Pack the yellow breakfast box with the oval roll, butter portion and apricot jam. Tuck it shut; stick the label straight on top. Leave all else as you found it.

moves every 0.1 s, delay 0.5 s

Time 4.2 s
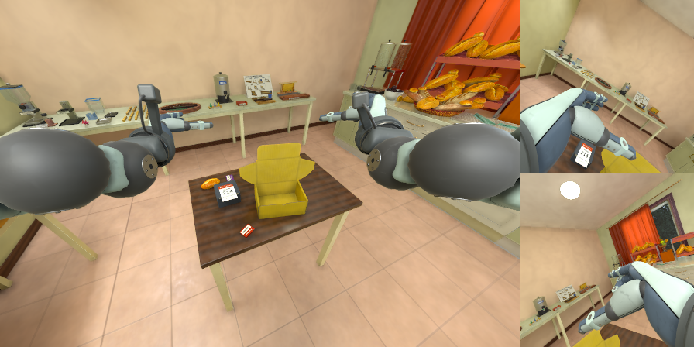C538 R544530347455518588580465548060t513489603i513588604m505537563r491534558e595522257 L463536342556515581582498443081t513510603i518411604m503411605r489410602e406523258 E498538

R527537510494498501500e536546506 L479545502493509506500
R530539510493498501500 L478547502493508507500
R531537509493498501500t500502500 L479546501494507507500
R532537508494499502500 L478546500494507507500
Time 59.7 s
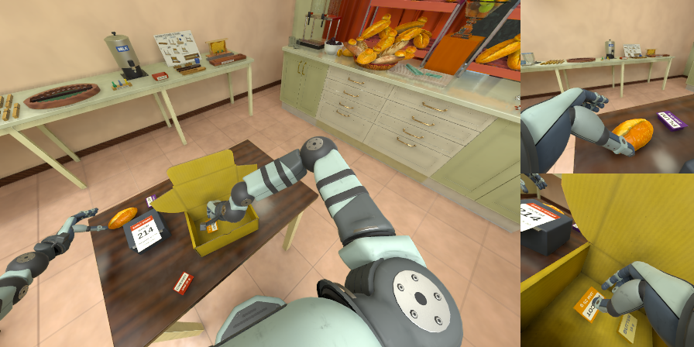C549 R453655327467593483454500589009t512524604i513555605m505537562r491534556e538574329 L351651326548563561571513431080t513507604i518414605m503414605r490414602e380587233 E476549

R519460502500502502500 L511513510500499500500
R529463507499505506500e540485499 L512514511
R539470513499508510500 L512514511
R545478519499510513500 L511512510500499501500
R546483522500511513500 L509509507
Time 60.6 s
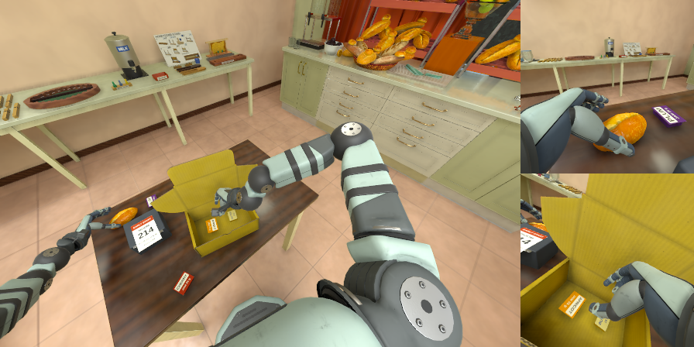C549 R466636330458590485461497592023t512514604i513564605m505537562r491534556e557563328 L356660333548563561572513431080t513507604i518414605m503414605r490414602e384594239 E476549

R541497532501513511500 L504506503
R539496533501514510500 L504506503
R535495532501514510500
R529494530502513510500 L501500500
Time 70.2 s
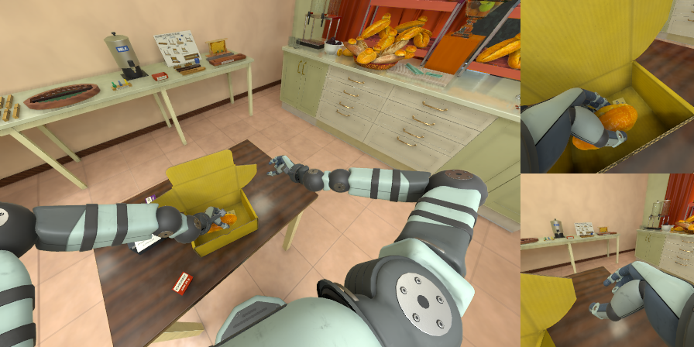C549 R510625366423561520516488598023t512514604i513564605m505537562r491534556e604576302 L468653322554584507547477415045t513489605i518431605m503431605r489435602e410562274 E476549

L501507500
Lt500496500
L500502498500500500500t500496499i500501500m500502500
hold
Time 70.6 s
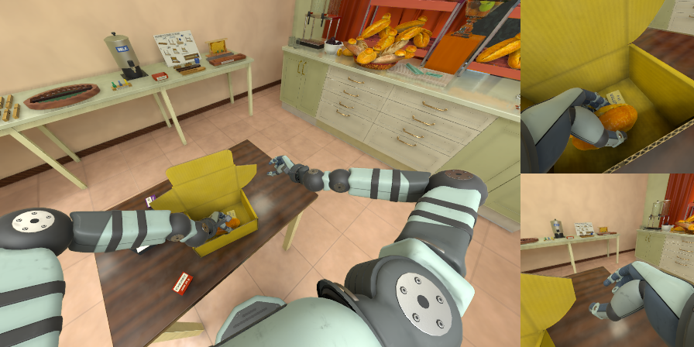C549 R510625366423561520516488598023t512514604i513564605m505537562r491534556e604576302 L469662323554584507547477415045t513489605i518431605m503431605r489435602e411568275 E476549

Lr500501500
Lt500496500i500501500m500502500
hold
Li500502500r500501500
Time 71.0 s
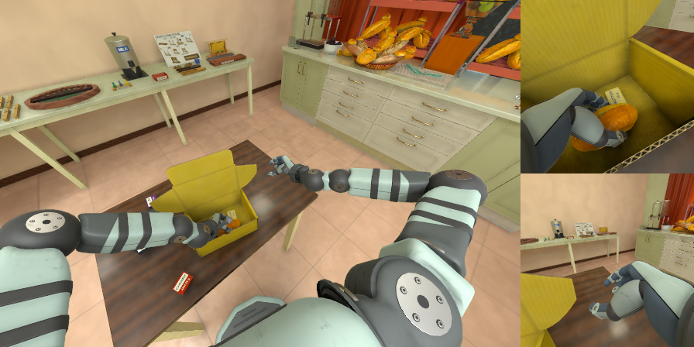C549 R510625366423561520516488598023t512514604i513564605m505537562r491534556e604576303 L470664324554584508547478415044t513489605i518432605m503432605r489437602e412570277 E476549

hold
hold
Lr500501500
Lt500496500m500502500
hold
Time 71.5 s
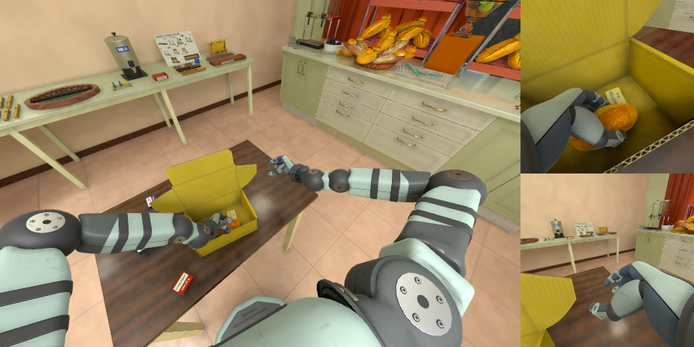C549 R510625366423561520516488598023t512514604i513564605m505537562r491534556e604576303 L469664324553584508547478414042t513488605i518433605m503433605r489437602e412570276 E476549

hold
Lr500502500
hold
Lt500497499
Li500501500
Lt500498499
Lt500498500
hold
Lt500496500
Lt500495500i500502500
Lt500494500
hold
Lt500496500
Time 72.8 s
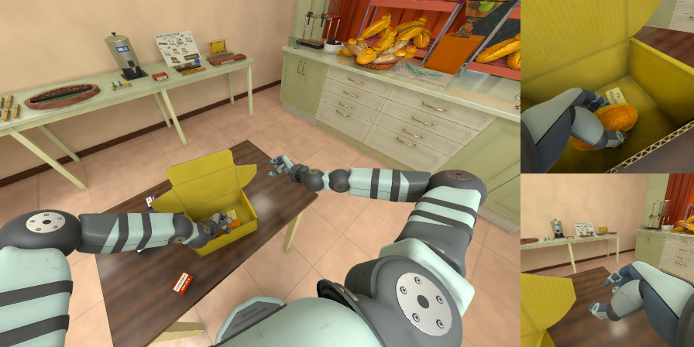C549 R510625366423561520516488598023t512514604i513564605m505537562r491534556e604576302 L469664324553584508547478415043t513489604i518433605m503434606r490438602e412570276 E476549

Li500501500
Lt500498499
hold
Lt500498500
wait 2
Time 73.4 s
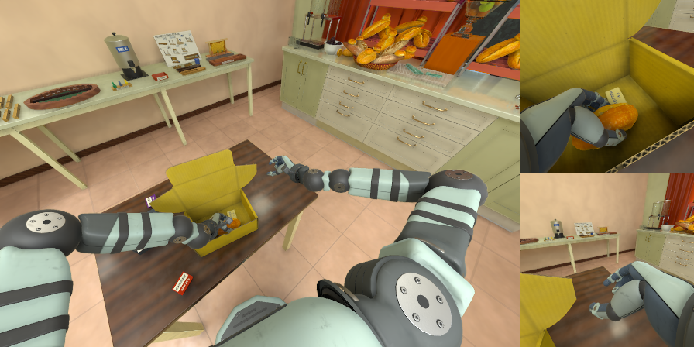C549 R510625366423561520516488598023t512514604i513564605m505537562r491534556e604576302 L469665324553584508547478415041t513487605i518433605m503434606r490438602e412570276 E476549

Lt500495500
Li499502500
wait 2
Lt500497499i500501500
L500499499500500500500
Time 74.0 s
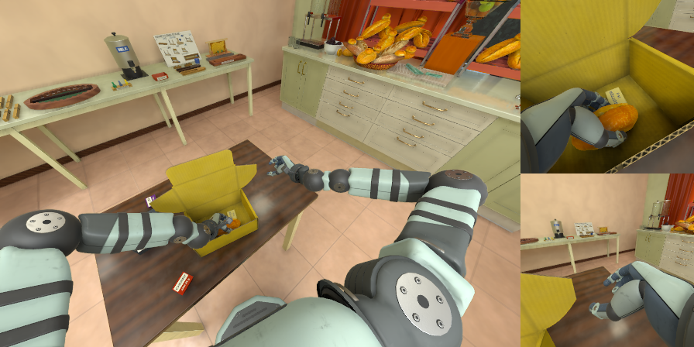C549 R510625366423561520516488598023t512514604i513564605m505537562r491534556e604576302 L469665324553584508547478414042t513488605i518433605m503434606r490438602e412570276 E476549

hold
Lt500497500
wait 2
L500501498499500500500t500501501i500498501m500497500r500496501
L500501498499500501500t500508501i500492501m500491500r500487501
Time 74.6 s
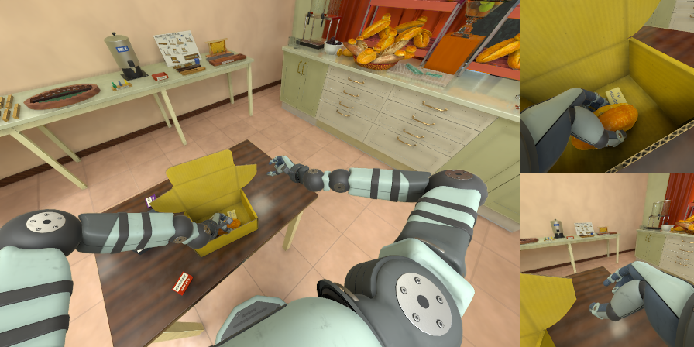C549 R510625366423561520516488598023t512514604i513564605m505537562r491534556e604576302 L470664324553584508547478414042t513488604i518433605m503434606r490439602e412570276 E476549

L500502498t500512500i500488500m500487500r500486501
L500502499500500499500t500511499i500488499r500487500
L499503499500500499500i500490499m500493500r500486500
L499503499499500500500t500503500i500496500r499486500
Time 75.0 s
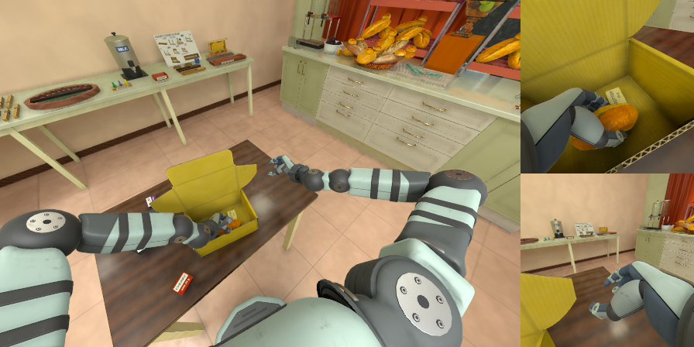C549 R510625366423561520516488598023t512514604i513564605m505537562r491534556e604576302 L470664324553584508547478415042t513488604i518433605m503434606r490439602e412570276 E476549

Li500499500r499484499
L498501500500500500500i500502500r498482499
L498494500m500500499r497480498
L498485499500500499500r497481497
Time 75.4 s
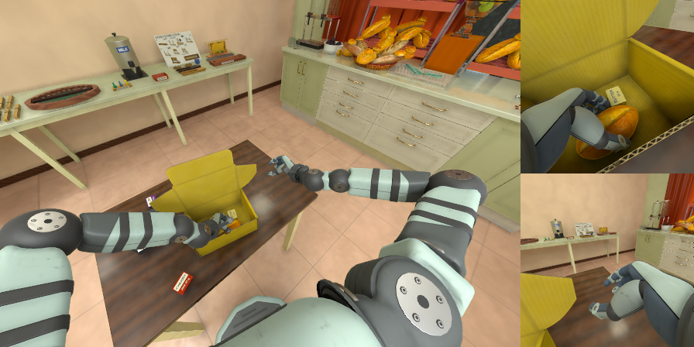C549 R510625366423561520516488598023t512514604i513564605m505537562r491534556e603576303 L470664324553584508547478415066t512500605i518421605m503422606r490433602e412570277 E476549

L497474496r498491499
L495465492r500505501
L492457489r501509502
L488453487r501509502
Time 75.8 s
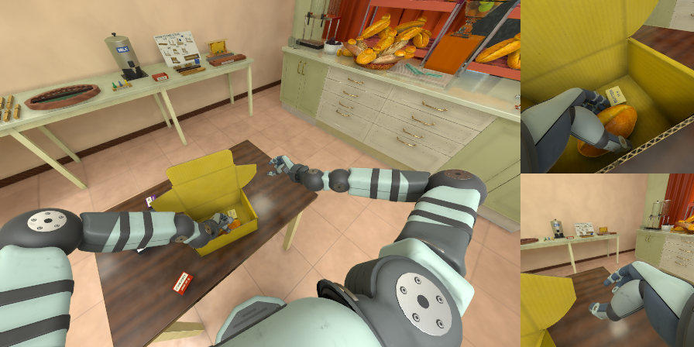C549 R510625366423561520516488598023t512514604i513564605m505537562r491534556e603576303 L470664324553585508548478415070t512502605i518420605m503420606r491423602e412570277 E476549

L478457485502502498500
L468467483504504496500e458487456
L457477482506503494500
L450486481506501494500
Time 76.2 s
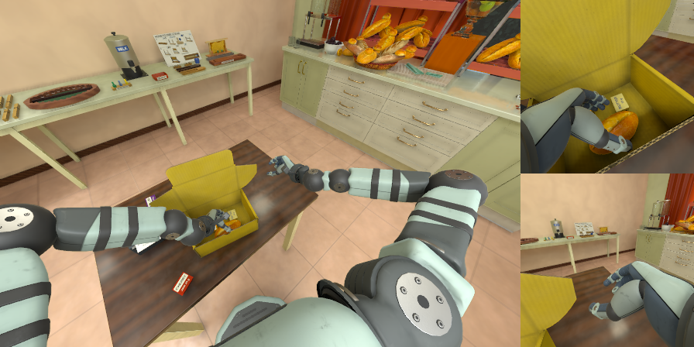C549 R510625366423561520516488598023t512514604i513564605m505537562r491534556e604576302 L468653322553584507547478415069t512502605i518420605m503420605r488413601e410562274 E476549

L448490481507499495500
L448492481508497495500
L448493483509495495500
L448494485510493495500e481529433
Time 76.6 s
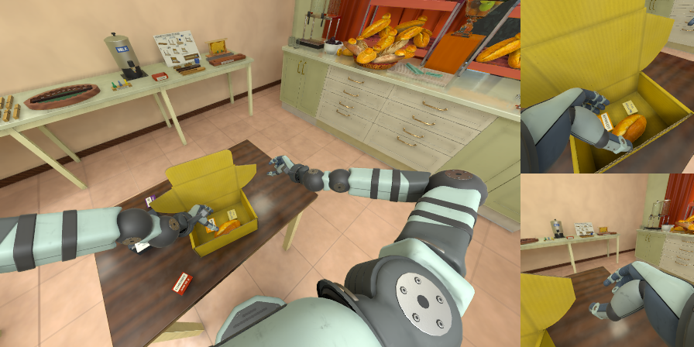C549 R510625366423561520516488598023t512514604i513564605m505537562r491534556e603576302 L455635315558581510543480412069t512502605i518420605m503420605r489419602e393550255 E476549

L447493487511492496500
L446493488512492496500
L449491492514493496500
L453490496514494497500
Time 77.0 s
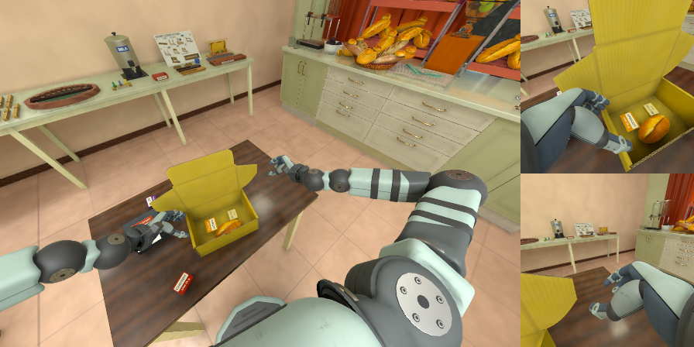C549 R510625366423561520516488598023t512514604i513564605m505537562r491534556e604576303 L435631309564574521545486412069t512502605i518420605m503420605r489419602e379558227 E476549

L463491499512495498500
L475493500509497499500
L488496500
L497498499501499500500
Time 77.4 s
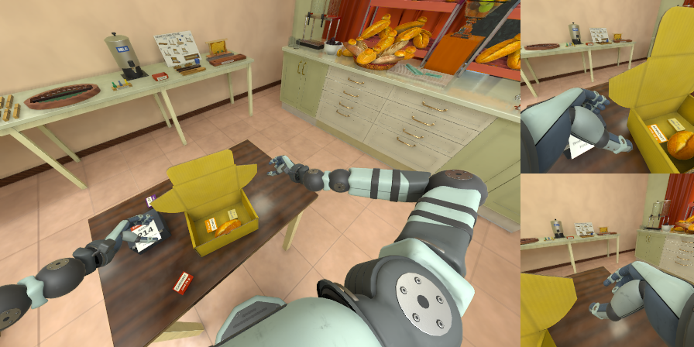C549 R510625366423561520516488598023t512514604i513564605m505537562r491534556e604576303 L415628306565565538553496415069t512502605i518420605m503420605r489419602e376567207 E476549

L501499499
hold
B499500500
B492497502
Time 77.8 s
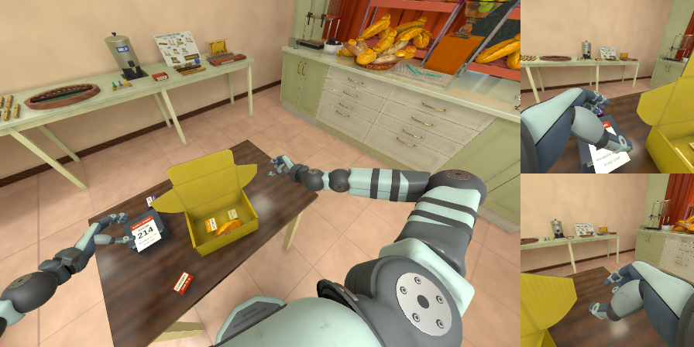C549 R510625366423561520516488598023t512514604i513564605m505537562r491534556e604576303 L401624307565556552558508419069t512502605i518420605m503420605r489419602e377574196 E476549

B480493505
B466488508
L505495495501500500500 B454484510
L504496496 B446481512
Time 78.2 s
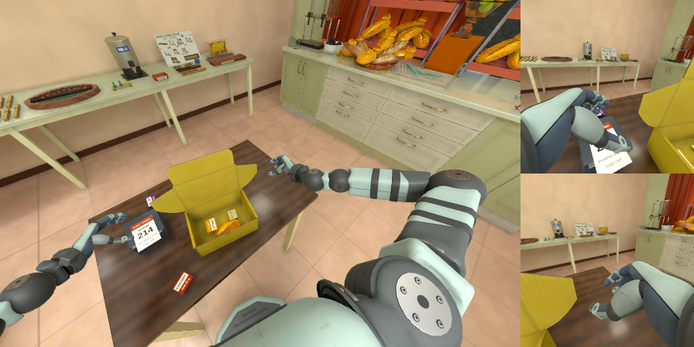C549 R510625366423561520516488598023t512514604i513564605m505537562r491534556e604576303 L401624307564556552558508419069t512502605i518420605m503420605r489419602e377574196 E476549

B444480513
B446481512
B453483511
B463487509
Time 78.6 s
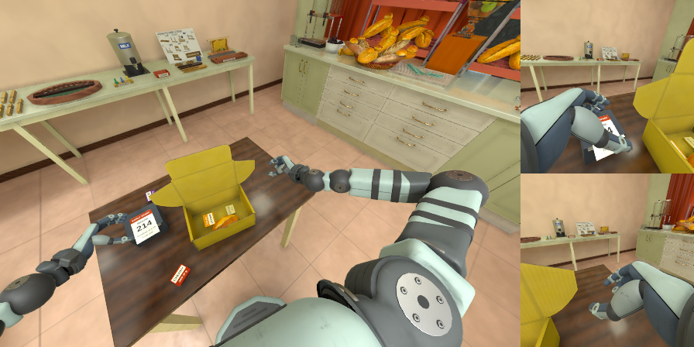C549 R511625365423561520516488598023t512514604i513564605m505537562r491534556e606576301 L402625305565556552558508419069t512502605i518420605m503420605r489419602e379574194 E476549

B476491506
B490496502
hold
hold
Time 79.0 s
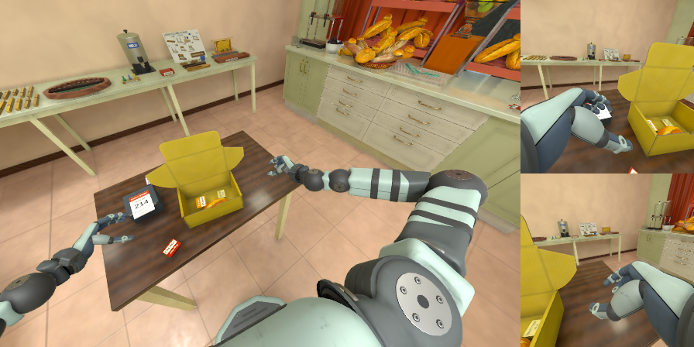C548 R510624367423560520516488598023t512514604i513564605m505537562r491534556e602576305 L401624307565556552558508419069t512502605i518420605m503420605r489419602e375574199 E476549

hold
hold
hold
hold
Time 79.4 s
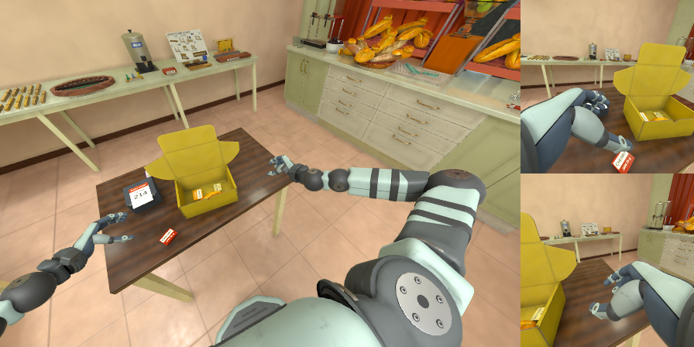C548 R510625367423560520516488598023t512514604i513564605m505537562r491534556e603576304 L401624307565556552558508419069t512502605i518420605m503420605r489419602e376574197 E476549

hold
hold
hold
hold
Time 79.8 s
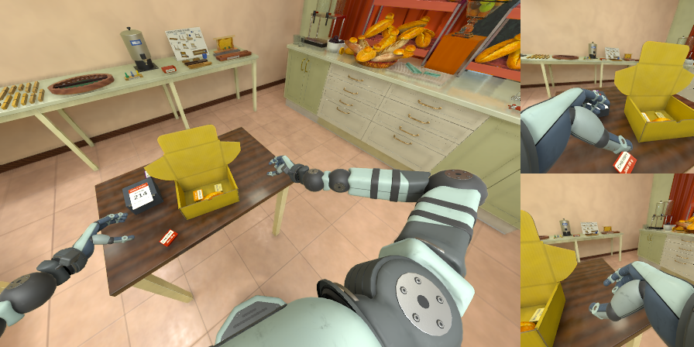C549 R510625366423561520516488598023t512514604i513564605m505537562r491534556e604576303 L401624307565556552558508419069t512502605i518420605m503420605r489419602e377574196 E476549

Li500499500m500501500
Lt500502500i498497500m500510499r500506500
Lt500505499i497494499m500533485r501528493
Lt500507499i496493499m501539470r502544473
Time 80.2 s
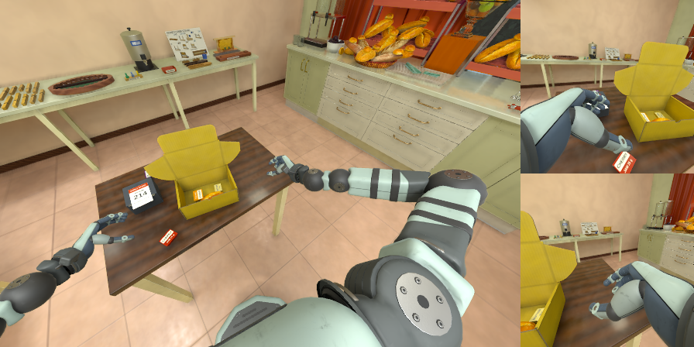C549 R510625366423561520516488598023t512514604i513564605m505537562r491534556e604576303 L401624307565556552558508419069t512502605i518420605m503420605r489419602e377574196 E476549

Lt500507499i496494499m502531464r502538458
Lm502514474r502519463
Li499499500r501505478
Lm500502494
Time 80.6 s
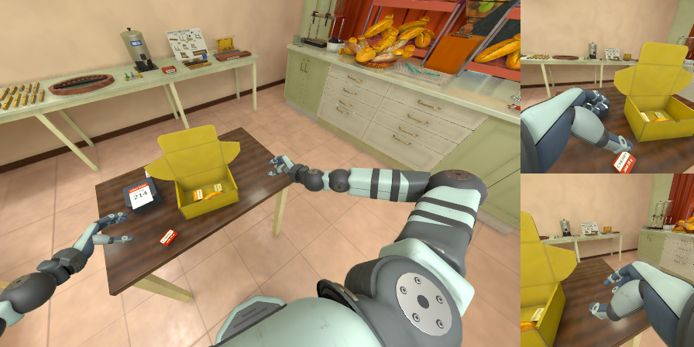C549 R510625366423561520516488598023t512514604i513564605m505537562r491534556e604576303 L401624307565556552558508419068t512503605i517418605m503426604r489423602e377574196 E476549

Lm500500496r500501496
R498500506500498500500 L497500505t500492501i500503501r500500498
R494501517500495500500 L492500515501502500500t500488501i500507501
R490502532501491500500 L485501528502503500500t500486501i500510501
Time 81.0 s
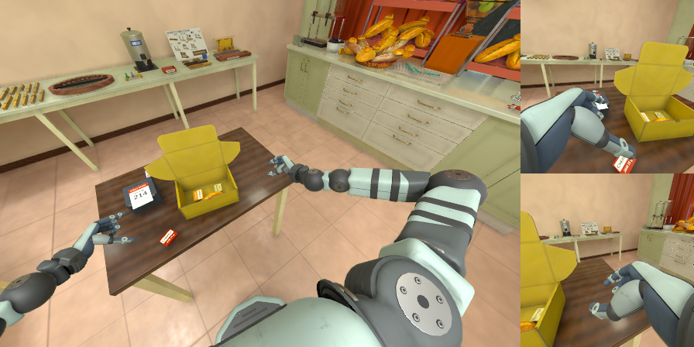C549 R510625366423561520516488598023t512514604i513564605m505537562r491534556e604576303 L401624307565556552558508419060t512510603i513411604m505463568r492466561e377574196 E476549

R486503544501488500500 L479502538502503500500t500488500i500511500
R482504550501487500500 L475501544t500488500i500510500
R479503552500487500500 L474500546501502500500t500493500i500510500
R476502548499487501500 L475499545t500493500
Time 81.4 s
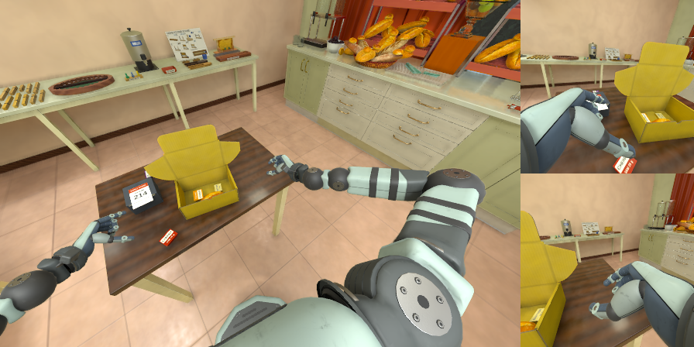C548 R509625370422561517513488598023t512514604i513564605m505537562r491534556e602576306 L399624310565555552557508419053t513504604i513414605m505463563r492466556e376572201 E476549

R471501541498486503500 L478500545500501500500i500506500
R470500530497487503500 L483500546499500500500t500501500i500502500
R475499518497490503500 L491501548499500500500t500494500i500508500m500500499r500500499
R484498509498493503500 L499502544499500501500t500501500i500501500r500500499
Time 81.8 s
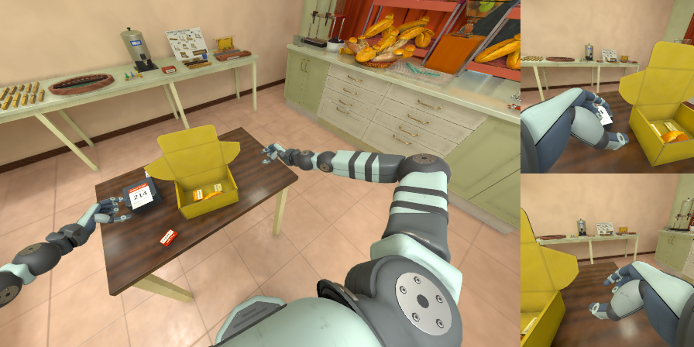C549 R501627389420561503494488599023t512514604i513564605m505537562r491534556e588574317 L389626327567554550555509417032t513490604i513428605m505463563r492466556e376569221 E476549

R494499502 L505502532500500501500t500497500i500503500r500499500
R500498499500500500500 L507500519t500501500i500499500r500500501
L504499507
R501498498
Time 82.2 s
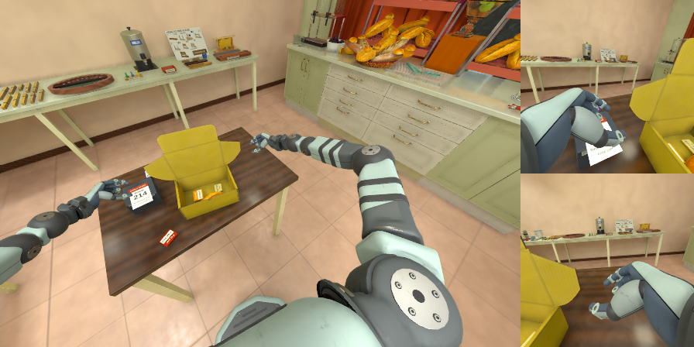C549 R490627402419557487478491597023t512514604i513564605m505537562r491534556e572577325 L383626345568555548553508416027t513488604i513433605m505463563r492466556e380571236 E476549

hold
hold
hold
R494499496t500502500i500499500 L507499502500501501500t500499500i500501500
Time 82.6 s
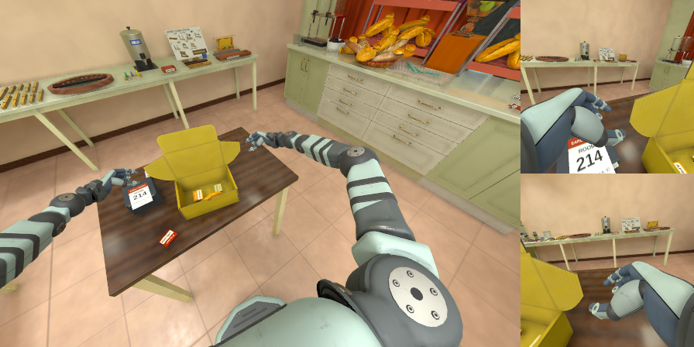C549 R487627403419556482474493596023t512514604i513564605m505537562r491534556e564580327 L384627358568555548553508416024t513486604i513435605m505463562r492466556e387577251 E476549

R486499492500499500500t500506500i500496500 L514499505t500495500i500504500
R481499491t500509500i500493500 L517499506t500492500i500508500
R481499491t500505500i500490500 L516499506t500489500i500510500
R482498492t500504500i500496500 L516498507500501499500t500496499i500504499r500500499
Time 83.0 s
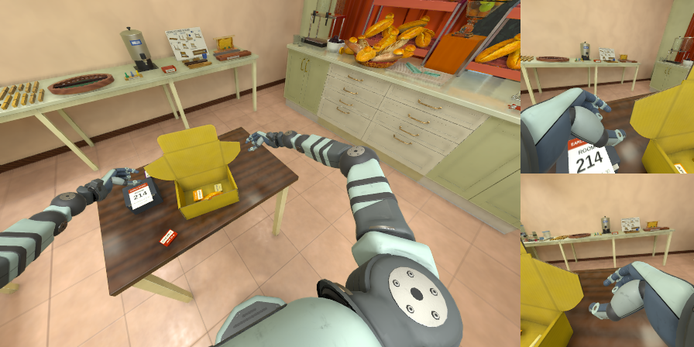C549 R487627403419556482474493596023t512514604i513564605m505537562r491534556e565580327 L384627358568555548553508416024t512486604i513435605m505463562r492466556e387577251 E476549

R485499493500499500500t500504500i500496500 L514498506t501486496i502514496m500500498r500500498
R492499495i500497500 L509499503t500499500i500501500m500500501r500500499
R497499497t500502499 Lt500499501i500501501m500500501
Rt501512496i502487496m500500498r500500498 Lt500498500i500502500m500500501
